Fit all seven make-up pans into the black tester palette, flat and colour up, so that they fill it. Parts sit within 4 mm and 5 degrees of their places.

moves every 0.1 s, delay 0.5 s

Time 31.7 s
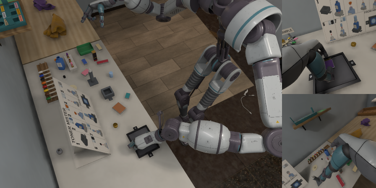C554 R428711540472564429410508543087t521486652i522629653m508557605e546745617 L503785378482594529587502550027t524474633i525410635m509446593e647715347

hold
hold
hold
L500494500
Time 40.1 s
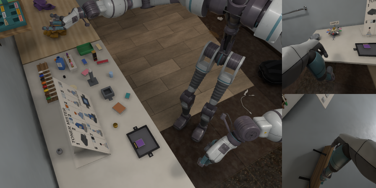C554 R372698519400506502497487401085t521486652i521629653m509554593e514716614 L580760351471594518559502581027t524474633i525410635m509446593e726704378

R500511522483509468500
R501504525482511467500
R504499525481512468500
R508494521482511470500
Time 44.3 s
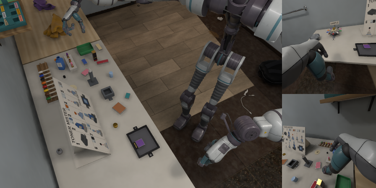C554 R398736543534579448416500445043t522511653i523595642m509554593e510709615 L580760351471594518559502581027t524474633i525410635m509446593e726704378

R500506500t500504500i501493498m500500497
Rt500497499i500499500m500500501
Rt500502498m500500501
Rt500504499
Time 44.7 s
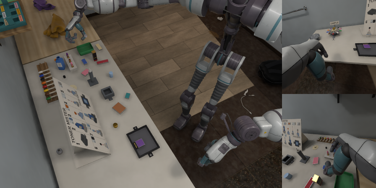C554 R398753543534579449416501446026t524525635i525588635m509554593e511716611 L580760351472594518559502581027t524474633i525410635m509446593e726704378

Rt501507498i501495498m500500498
Rt500501500i500501500m499500500
Rt500501500i500499500m500500501
Rt500499501i500503501
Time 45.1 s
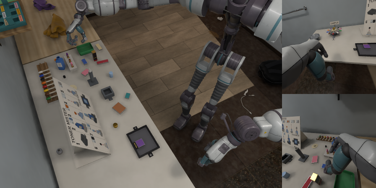C554 R398757543534579449416500446019t524528634i526582634m509554591e512717611 L580760351471594519559502581027t524474633i525410635m509446593e726704378

R500501500
R502504499501500501500
R504508498503500502500
R507515496506500503500
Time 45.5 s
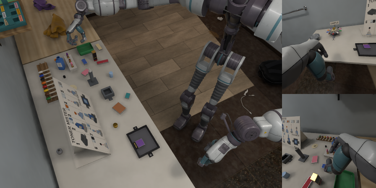C554 R398757543533579449416500446016t524532633i526582634m508554592e512717611 L580760351471594518559502581027t524474633i525410635m509446593e726704378

R508520495508500505500
R506521495508500505500i499500500
R503517497506500504500
R501512498504500503500
R501508499
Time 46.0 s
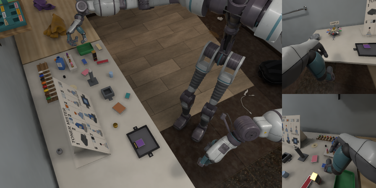C554 R399759543532580450416500446017t524532633i526584635m509554593e512717611 L580760351471594518559502581027t524474633i525410635m509446593e726704378

R500504500501500501500
R500501500
hold
hold
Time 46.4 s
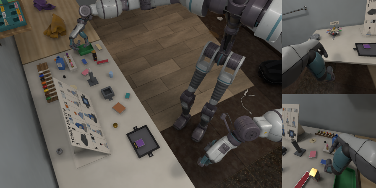C554 R401767542527587459416500445017t524532633i525584635m509554593e515718613 L580760351471594518559502581027t524474633i525410635m509446593e726704378

hold
R500506497
R500512494
R500520490500501500500
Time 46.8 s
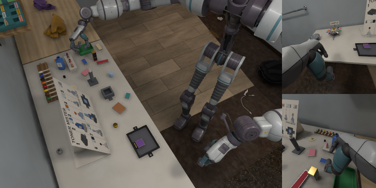C554 R401769542526588461416500445017t524532633i525584635m509554593e516719613 L580760351471594518559502581027t524474633i525410635m509446593e726704378

R500525489
R501529490e499509492
R501528492
R500525494
R500522496
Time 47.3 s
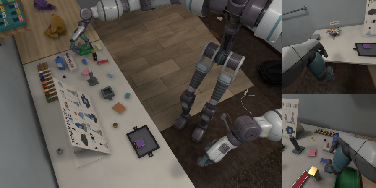C554 R401771541526588461416500445017t524532633i525584635m509554593e516720612 L580760351471594518559502581027t524474633i525410635m509446593e726704378

R500517498
R500511499t500502500i500499500
R500506500t500505500i501495500
hold
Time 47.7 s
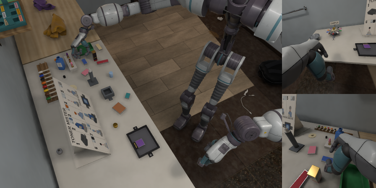C554 R402782537526588460416500446017t524532633i525584635m509554593e516724609 L580760351472594518559502581027t524474633i525410635m509446593e726704378

Ri501495500
Ri500496501
Rt500497500i499500500
Rt500499499i500499499m500500499
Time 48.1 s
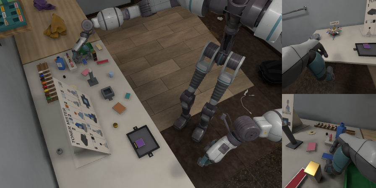C554 R402790536526588460416500446017t524532633i525584635m509554593e516727605 L580760351471594518559502581027t524474633i525410635m509446593e726704378

Rt500501498i500498498m500500496
Rt500504499i500496499
R500499500m500500496
R500494500m500500496
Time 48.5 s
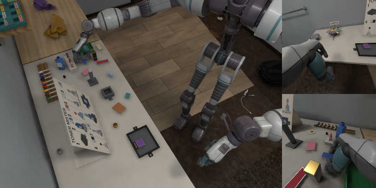C554 R402790536525588460416500446010t524536634i526578636m509554593e516727605 L580760351471594518559502581027t524474633i525410635m509446593e726704378

R500488500t500502499i500498499m500500496
R500481500m500500496
R501475501500498500500
R502465501499494500500
R503457501499490500500
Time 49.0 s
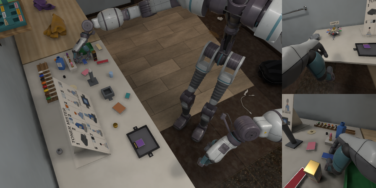C554 R402790536525588460416500446010t524536633i526578635m509554589e516727605 L580760351471594518559502581027t524474633i525410635m509446593e726704378

R506450500499486500500
R511447499499484500500i501496498m500500499
R517447498499484500500t501503499m500501498e491479509
R522449496498484499500m500501497e494480510
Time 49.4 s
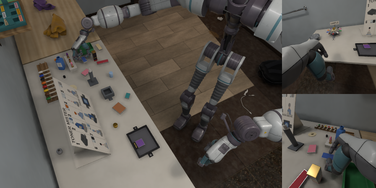C554 R402783536525588461416500445010t524536633i526578635m509554584e516725608 L580760351471594519559502581027t524474633i525410635m509446593e726704378

R529453493498483499500t501504498i501495498m500501497
R535458490498483499500t500505498
R539464484499483499500m500500498
R543470480499483499500t500506498i501494498
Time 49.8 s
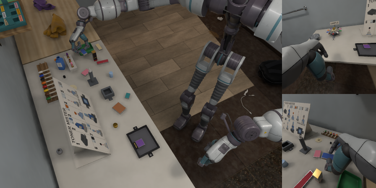C554 R405764536531588464427499432010t524536633i526578635m509554583e512717611 L580760351471594519559502581027t524474633i525410635m509446593e726704378

R545477475498483498500
R547482472498483498500e502499502
R546486470498484498500e500498501
R546489468498484498500
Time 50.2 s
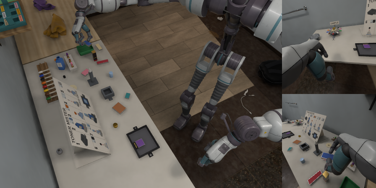C554 R416744533539587471444497417011t525536633i527578635m509556580e511711615 L580760351471594518559502581027t524474633i525410635m509446593e726704378

R546493466498483498500
R546494464499483498500
R545495462499484498500e489496493
R544496461498484498500e486494492
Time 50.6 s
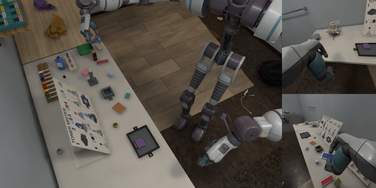C554 R435734525546587479465496407010t524536633i527577635m509556579e513711616 L580760351471594519559502581027t524474633i525410635m509446593e726704378

R543498460498483498500e483493489
R542499459498483499500e479491485
R540498457498484499500e475488482
R539499456498485498500e472486478
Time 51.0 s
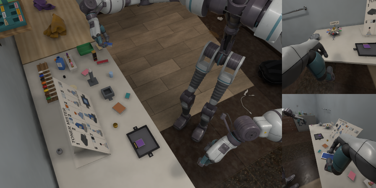C554 R454731512551586489487495401010t524536633i527577635m509556579e511711615 L580760351472594518559502581027t524474633i525410635m509446593e726704378

R532500459498486498500e471483477
R525499465498488498500e474488476
R522500468499490499500e480503472
R520501467499491499500e488528462
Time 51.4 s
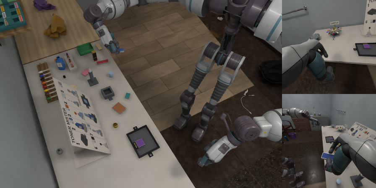C554 R472730497553585501510494401010t524536633i527577635m509556579e504707610 L580760351471594518559502581027t524474633i525410635m509446593e726704378

R518500464499491499500e495545452
R517502463499491499500t501505499i500495498e497546447
R516502457499493499500t501503499i500497498e495535447
R515504450i500497499m500500502
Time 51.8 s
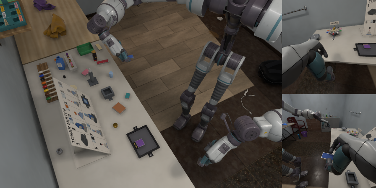C554 R486730482554584511530493405010t524536633i527577636m509556579e492700601 L580760351472594518559502581027t524474633i525410635m509446593e726704378

R512508446500499500500m500500503
R508511445
R503514445499500500500t500504498i501496498
R500516445t500505498i501495497m500500499
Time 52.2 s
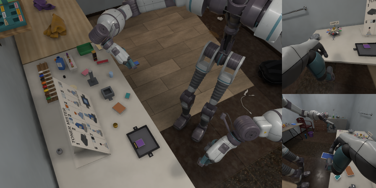C554 R494730469553583517542492410010t524536633i527577636m509556579e489715583 L580760351472594518559502581027t524474633i525410635m509446593e726704378

R498519447m500500498
R496522448t501506498i501494498
R495525449i501494498
R494528450m500500499
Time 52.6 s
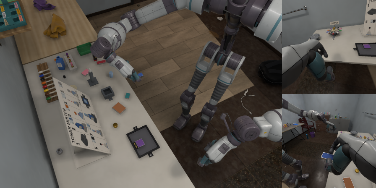C554 R499734448553582520545492411011t525536633i526577636m509556581e487724560 L580760351472594518559502581027t524474633i525410635m509446593e726704378

R494531452t500506498
R495533454
R496536456
R497540459
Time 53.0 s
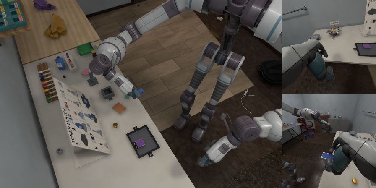C554 R498741426554582519545491411011t525536633i526577635m509556580e488730538 L580760351472594518559502581027t524474633i525410635m509446593e726704378

R499544463
R501546466
R503542473
R503536481500501502500
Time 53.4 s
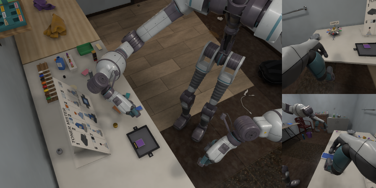C554 R497753406554582519545491411011t524536634i526577636m509556579e492732519 L580760351472594518559502581027t524474633i525410635m509446593e726704378

R503527489
R502518494
R501509497t501505498i501495498
Rt500503498i500497498
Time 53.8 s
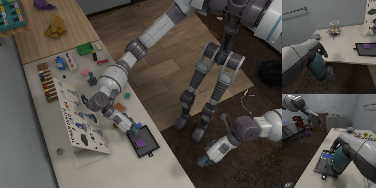C554 R497770391554582519545491411011t524536634i526577636m509556579e498733502 L580760351472594518559502581027t524474633i525410635m509446593e726704378

Rt500503499m500500502
Rm500500503
Rm500499503
Rm500499502
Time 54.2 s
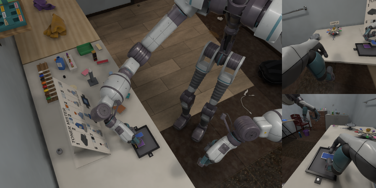C554 R498782385553582519545492411011t524536634i526577636m509556579e502734495 L580760351471594518559502581027t524474633i525410635m509446593e726704378

hold
hold
R497505503500500499500
R494509505500500498500
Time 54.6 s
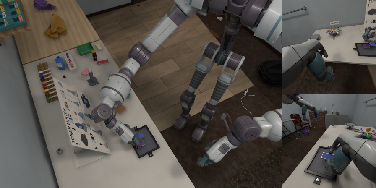C554 R498783385553583519545492411011t524536633i526577635m509555580e502735495 L580760351471594518559502581027t524474633i525410635m509446593e726704378

R493512506501500498500
R493511506501500498500
R495511504
R498511502
R500508500
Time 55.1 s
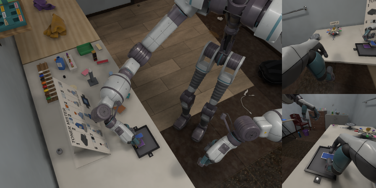C554 R498784385553582519545491411010t524535634i526577635m509554583e502735495 L580760351471594518559502581027t524474633i525410635m509446593e726704378

R500505500
R500502499
R500501497
R499501497
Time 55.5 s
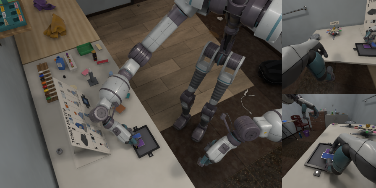C554 R495788387556581519544491411010t524535634i526577635m509554583e502735495 L580760351471594518559502581027t524474633i525410635m509446593e726704378

R499501497
hold
R500500500
hold
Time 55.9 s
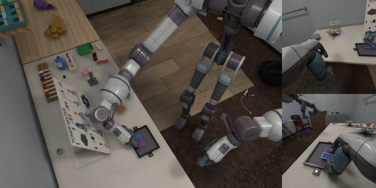C554 R495790387555581519544491411010t524535634i526577635m509554583e503735494 L580760351471594518559502581027t524474633i525410635m509446593e726704378

hold
hold
R501500500t500502500i500499500m500500501
R501500499t500501500i500499500m500500499
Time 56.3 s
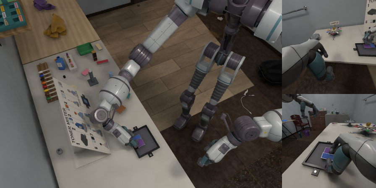C554 R495790386555581519544491411010t524535634i526577635m509554583e503734492 L580760351471594518559502581027t524474633i525410635m509446593e726704378

Rt500499500i500501500m500500499
R500499499m500500499
R500497500t500498500i500502500
R500494500t500498500i500502500m500500501
R500492500t500497500i499505500m500500505
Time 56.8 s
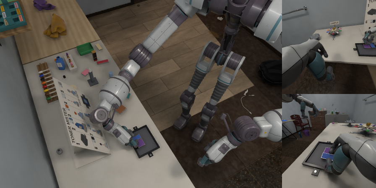C554 R495790386555581519544491411010t524535634i526577635m509554583e503735493 L580760351471594518559502581027t524474633i525410635m509446593e726704378

R500492500t500499499m500500507
Rm500500507
Rm500500505
Ri500501500m500500504
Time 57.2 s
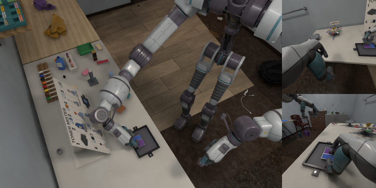C554 R495790386555581519544491411012t524534634i526578635m509554582e503734492 L580760351471594518559502581027t524474633i525410635m509446593e726704378

hold
R500499500
R500494500
R500488501t500498500i500502500
